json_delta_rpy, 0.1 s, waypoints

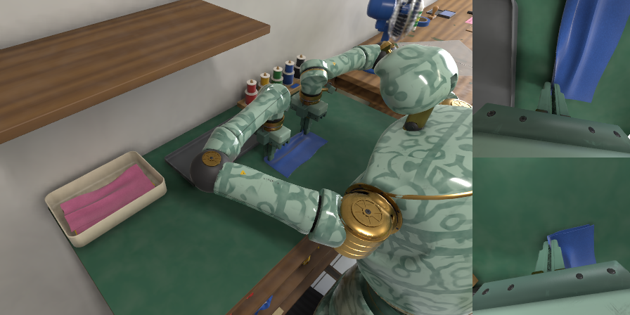R 514 -93 817, -3 -1 -100, -100 0 3, 3. L 513 93 818, -1 -1 -100, -100 0 1, 5. Base. Camera 77 648 1480, 52 -50 -69, -69 -72 0

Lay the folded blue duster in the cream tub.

{"right": {"position": {"x": -2.8, "y": -0.1, "z": 6.0}, "rotation": {"roll": 0.0, "pitch": -1.5, "yaw": 0.0}, "grip": 0.04}, "left": {"position": {"x": -2.8, "y": -0.1, "z": 6.0}, "rotation": {"roll": 0.0, "pitch": 0.6, "yaw": 0.0}}, "base": {"forward": 0.0, "left": -0.5, "turn_left": 0.0}}
